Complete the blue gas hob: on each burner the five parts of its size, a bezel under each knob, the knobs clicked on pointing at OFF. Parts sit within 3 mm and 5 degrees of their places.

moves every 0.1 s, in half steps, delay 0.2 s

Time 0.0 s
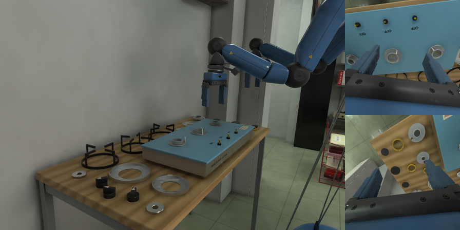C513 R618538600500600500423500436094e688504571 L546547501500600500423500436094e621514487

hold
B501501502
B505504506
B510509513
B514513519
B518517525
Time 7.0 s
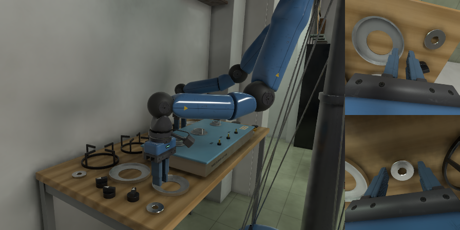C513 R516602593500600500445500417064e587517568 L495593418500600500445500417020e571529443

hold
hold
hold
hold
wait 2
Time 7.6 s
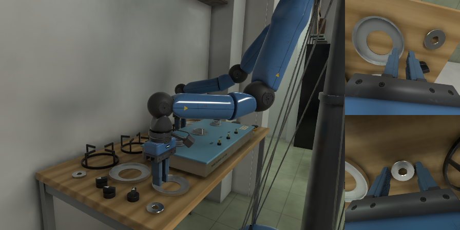C513 R516602593500600500445500417048e588518568 L495593418500600500445500417020e571529443

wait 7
R503486499
R506468494
R518446481
R532428466
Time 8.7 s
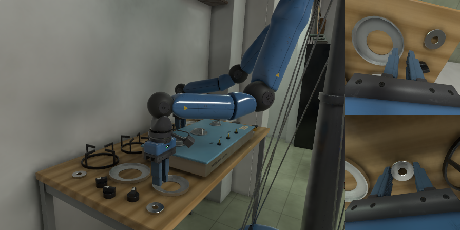C513 R516601593500600500445500417046e588518568 L495593418500600500445500417020e571529443

R547416449
R560412433
R572428422
R581448411
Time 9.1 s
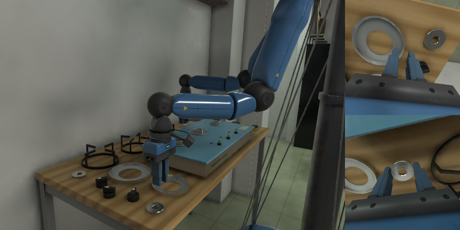C513 R522586586499600500445500417046e599525563 L495593419500600500445500417020e571529443

R584464406
R587474405
R588486403
R589496401
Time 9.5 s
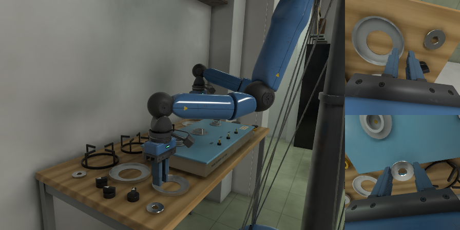C513 R539573567499600501445500417046e617531554 L495593418500600500445500417020e571529443

R590504402
R588508403
R580510412
R566512428
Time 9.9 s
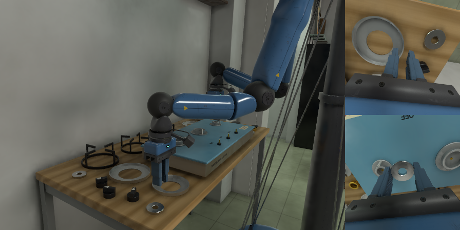C513 R559572546500600501445501417046e636534551 L495593418500600500445500417020e571529443

R547512449
R527512470
R511508486
R503502495
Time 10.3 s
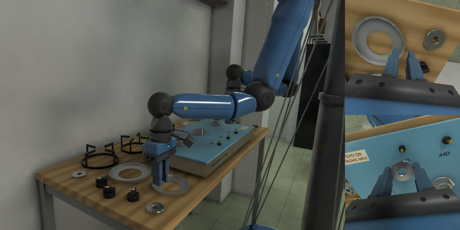C513 R573574530500600501445500417046e647533555 L495593418500600500445500417020e571529443

hold
hold
R510510492 L500506500
R520522486 L500516500
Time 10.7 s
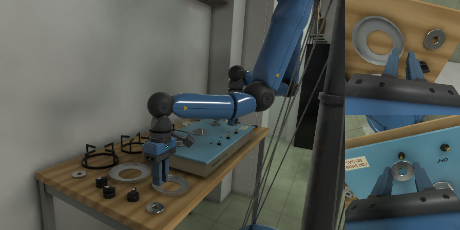C513 R575575528500600500445500417046e648533556 L495593418500600500445500417020e571529443

R520530486 L500520500
R516534489 L500522500
R509528493 L500520500
R503520499 L500518500
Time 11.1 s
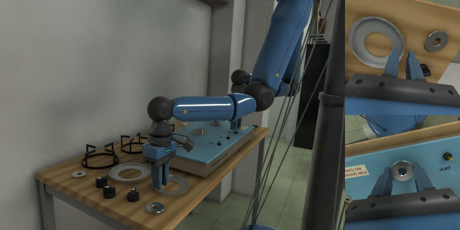C513 R578580526500600500445500417046e650532558 L495596418500600500445500417020e571529443

R500514500 L500516500
R501512498 L500516500
L500510500
hold
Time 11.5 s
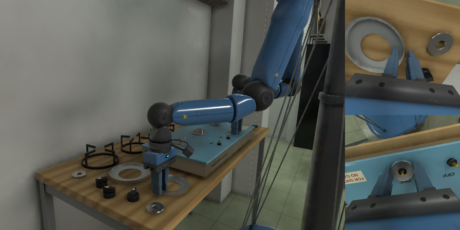C513 R579584525500600500445500417046e651532558 L495600418500600500445500417020e570529442

hold
R503500499500500500513 L500498500502500501480
hold
L501500498
R500500500
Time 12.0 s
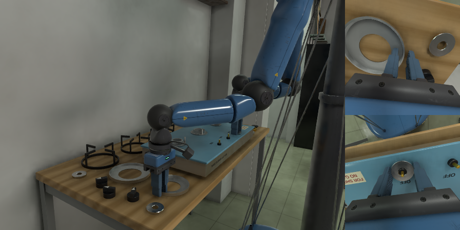C513 R579585525500600500445500417046e652532558 L495601419500600500445500417020e570529442

hold
hold
hold
hold
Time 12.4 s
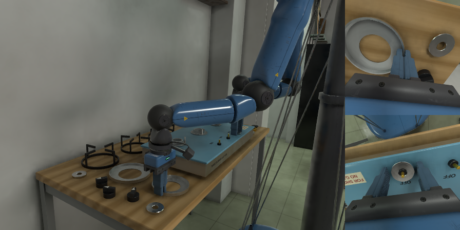C513 R579585525500600500445500417059e652532558 L495601418500600501445500417005e570529442

R500484500 L499486502
R501468505500504500485 L501468503
R503452523500520500500 L503442506
R506444545500540500500 L506418513
R508458572500564500500 L512408523
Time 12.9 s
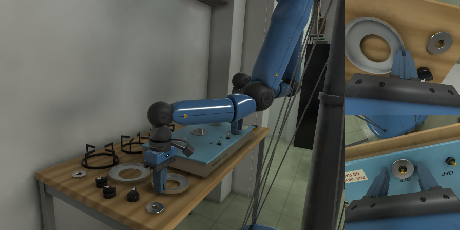C513 R579581526500600500444500417059e652532558 L495598419500600500445500417004e571529443

R509480594500582500500 L518410536
R511492599500588500500 L528428563
R508494596500590500500 L539450588
R509498591501592498500 L546466606
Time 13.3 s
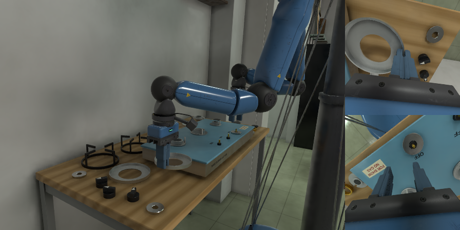C513 R580572541500600500413500451044e657531555 L497579424499600500445500417004e574530445

R509500587503592499500 L550476616
R508502584503592499500 L552488617
R507504583502592501500 L554496618
R506512585502594501500 L554500620
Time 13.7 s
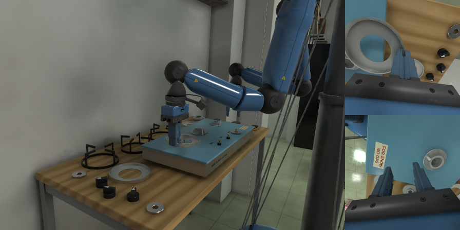C513 R583572561500600499402500518044e659531547 L507570446499600500445499416004e584533450

R507520586501592498500 L553502622
R509526591501592498500 L551502621
R508534593503592499500 L551500621
R507548586503584499500 L554500620
